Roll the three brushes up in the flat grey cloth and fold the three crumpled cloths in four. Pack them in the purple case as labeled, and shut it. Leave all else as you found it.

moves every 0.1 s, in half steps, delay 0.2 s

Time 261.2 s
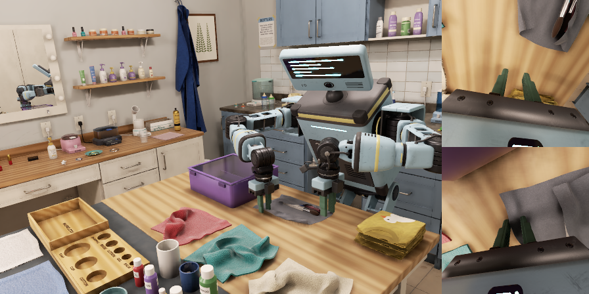C516 R536656556500600501586500551023e515588630 L583640511500600500579500562031e657586489

hold
R500500500500500500493
hold
hold
hold
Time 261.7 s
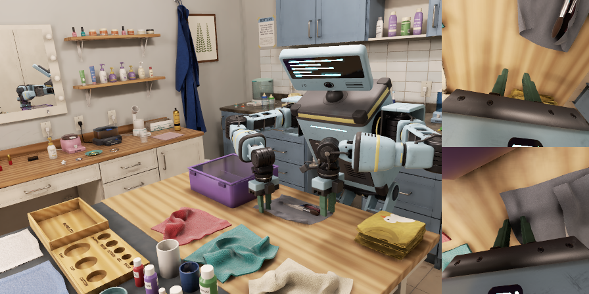C516 R536656556500600501586500552016e515588630 L583640511500600500579500562031e657586489

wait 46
R500500500500500500492
hold
hold
R500500500500500500503
R500500500500500500495
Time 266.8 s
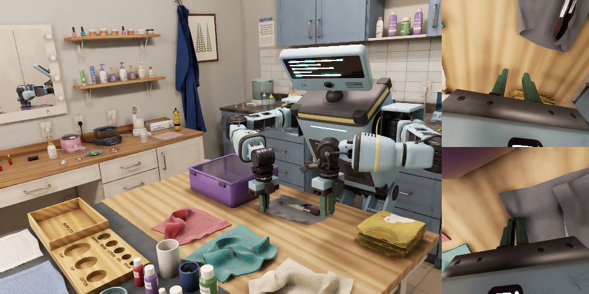C516 R536656556500600501586500552006e515588629 L583640511500600500579500562031e657586489

hold
hold
hold
hold
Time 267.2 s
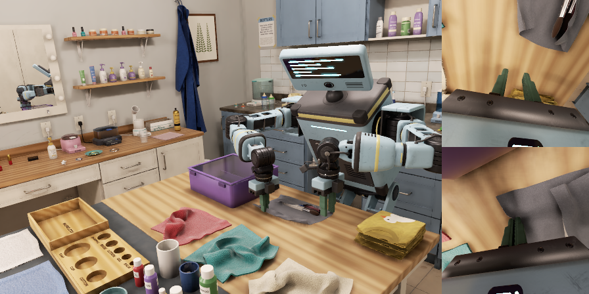C516 R536655556500600501586500552002e515588629 L583640511500600500579500562031e657586489

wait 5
R500500500498498499500 L499500512
R500498500497498498500 L498500526498498499505
R500496500495498496500 L497498543
R499494502494496495500 L498496554500500500504
R500494500492496497500 L498496562
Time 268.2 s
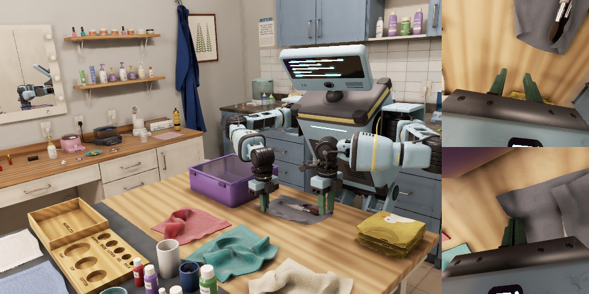C516 R536655556501600499585500552002e515588630 L583640515500600500578500563036e656586489

R500494500492496497500 L498498562500500500504
R500492500494496495500 L498500559500498500500
R500492500494496495500 L499502557
R502492501492496494500 L500508558e467496510
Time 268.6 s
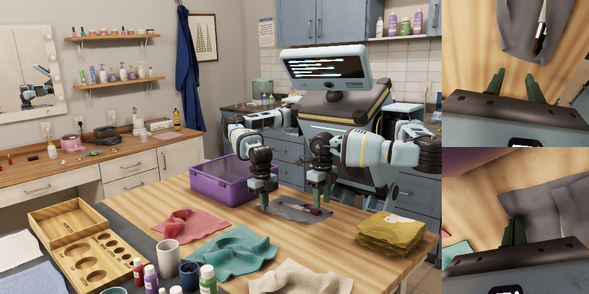C516 R536654557504600494584500555002e514588633 L582639528500600500578500563044e650586490

R502492501489494491500 L502512557
R502492501487494490500 L506518555
R502492501486494489500 L507524553
R503490502486494489500 L507532543
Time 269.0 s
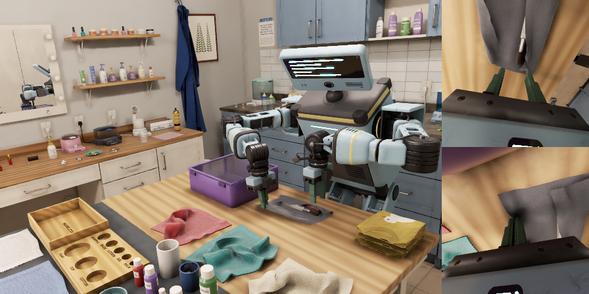C516 R536652557509599487581500558002e512589637 L582641540500600499578500563044e644586492

R500490503487496490500 L504538531
R500494500491496493500 L502536517
R500498500494496495500 L501530506
L500518500
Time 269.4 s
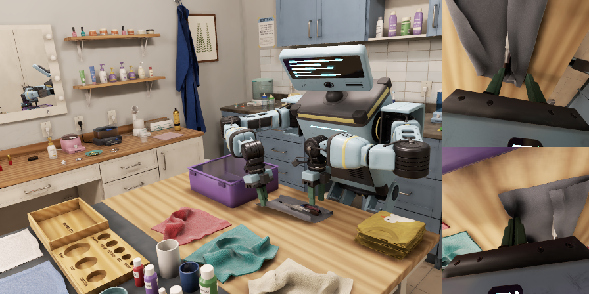C516 R537650557517596478579500562002e509592644 L584649549500600500578500563044e638591494

hold
L500500500
hold
hold
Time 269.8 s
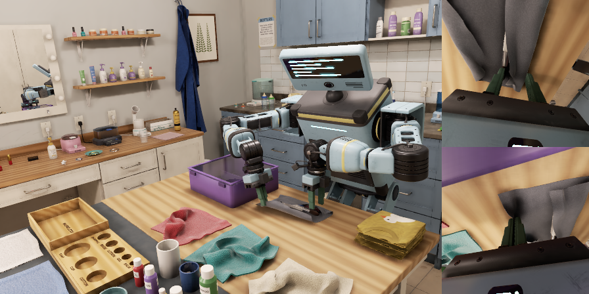C516 R537650557519595477578500562002e509592645 L584652549500600500578500563044e638593494

hold
L497500498
L494500495
L489500491
L487498490
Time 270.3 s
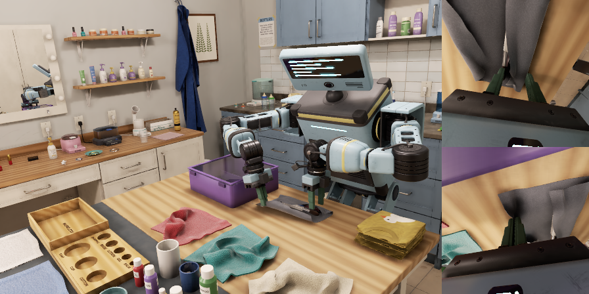C516 R537650557519595477578500562002e509592645 L583652549500600500578500563044e638593494

L486498489
L487500487
L487500487
L486500489
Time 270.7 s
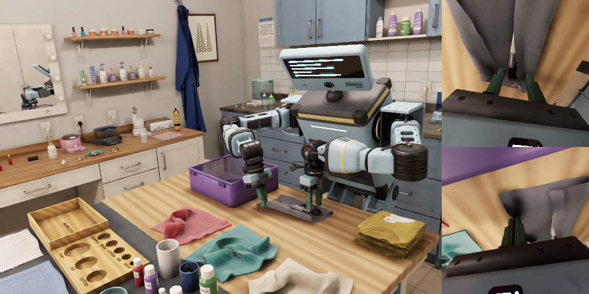C516 R537650557519595477578500562002e509592645 L580651546500600500578500563044e637592495

L486500489
L487500490
L486502489
L486502489
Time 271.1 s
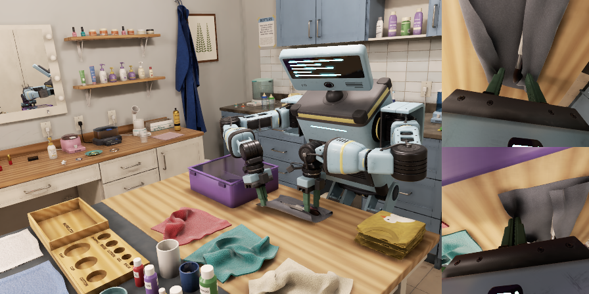C516 R537650557519595477578500562002e509592645 L577651544500600500578500563044e637593495

L486500489
L487500490e497492500
L486500489
L486500489
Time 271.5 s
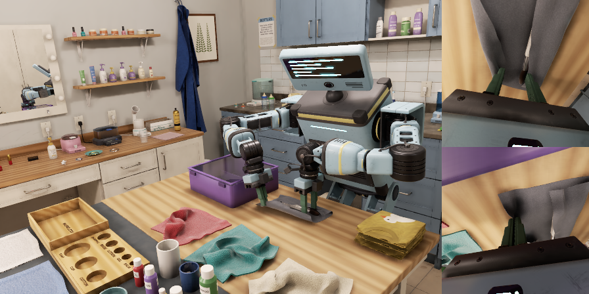C516 R537650557519595477578500562002e509592645 L575652542500600500578500563044e636593495

L487500487
L487500487
L489500491
L492500494
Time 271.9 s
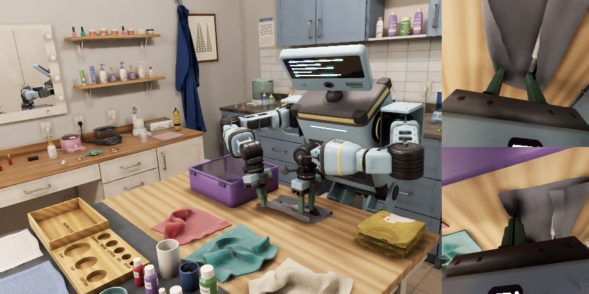C516 R537650557519595477578500562002e509592645 L572652539500600500578500563044e635592496

L495500496
hold
hold
hold
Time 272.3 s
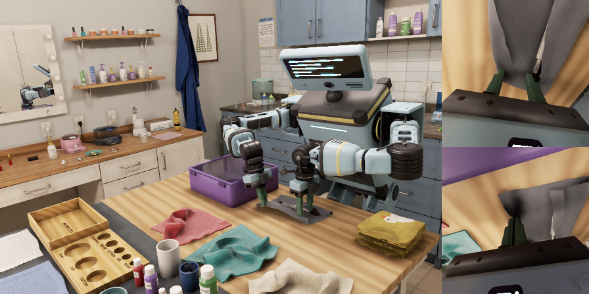C516 R537650557519595477578500562002e509592645 L570652538500600500578500563044e635592496

hold
L494500501502498501506
L487500500502496501516
L480502500500494500500
L476502502500492500503
L474504500500492500500
L475506503500494500500
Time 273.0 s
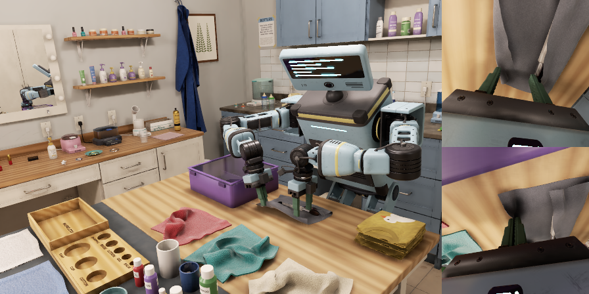C516 R537650557519595477578500562002e509592645 L568652538500600500576500565060e633592497

L475508503500494500500
L474510505500492500500
L478512503
L482514501500496500500
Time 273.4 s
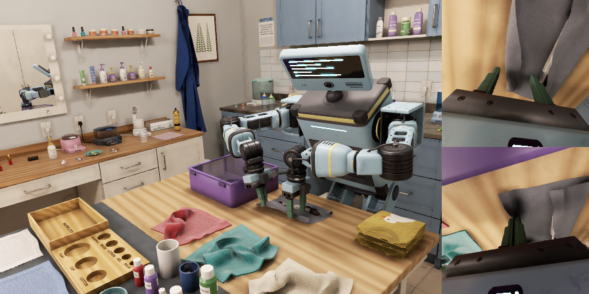C516 R537650557519595477578500562002e509592645 L562653539500600500572500569063e629593499

L487514497
L491512495
hold
hold
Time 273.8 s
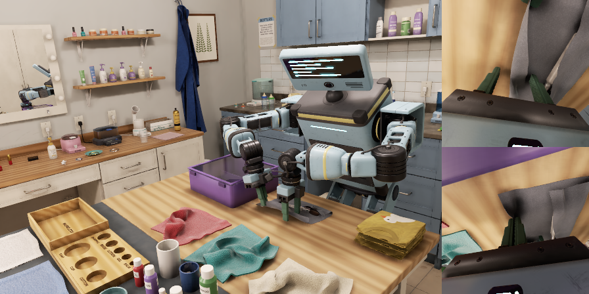C516 R537650557519595477578500562002e509592645 L558656539500600500570500571063e625595501

hold
hold
L498500496500500500494
L496500495500500500487
L495500494
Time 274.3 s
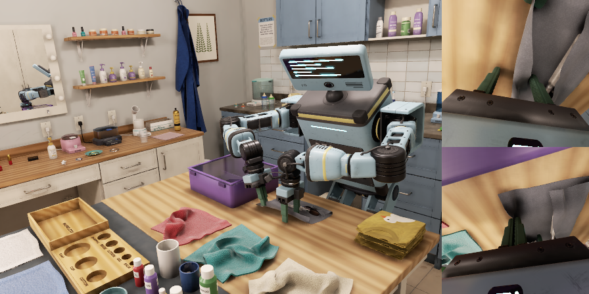C516 R537650557519595477578500562002e509592645 L558657538500600500570500571063e625595501

L494498495499500502493
L494494495
L495492494500498500492
L495494494
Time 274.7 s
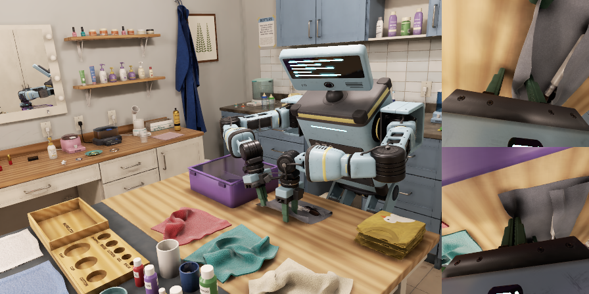C516 R537650557519595477578500562002e509592645 L557657537500600500570500571043e625595501

L493496492500498500492
L493498489500496500500
L495500491500494500500
L495502491500494500500
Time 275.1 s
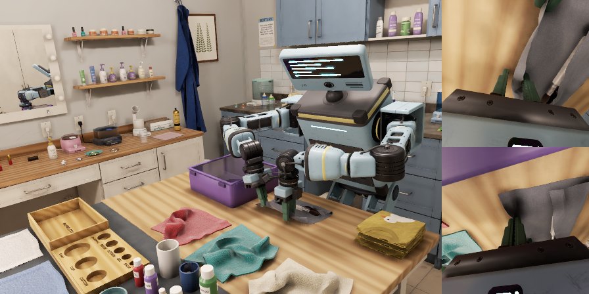C516 R537650557519595477578500562002e509592645 L555655536500600500569500573027e625594502

L495504491500492500497
L496504492500492500500
L498502493
hold
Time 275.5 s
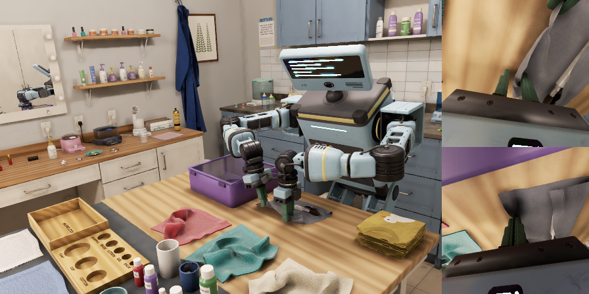C516 R537650557519595477578500562002e509592645 L554656534500600500565500576024e624595502

hold
hold
hold
hold
